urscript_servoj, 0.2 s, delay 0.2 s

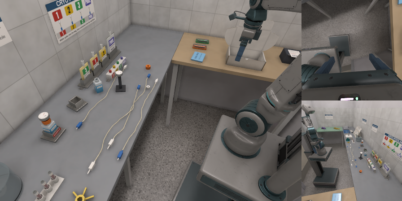R joints 19 -15 -36 116 -9 76 -51, 201 -274 308, 0 0 -100, 0 -100 0, 110. Torso joints 514. Base. Camera 187 604 711, 35 -64 -69, -86 -50 3
servoj([0.3286, -0.2600, -0.6201, 2.0310, -0.1546, 1.3265, -0.8951])
rq_move(0)
set_torso([0.514])
set_base([0.000, 0.000, 0.0000])

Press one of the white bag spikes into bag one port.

servoj([0.3286, -0.2587, -0.6209, 2.0303, -0.1540, 1.3264, -0.8960])
set_base([0.058, -0.006, -0.2213])
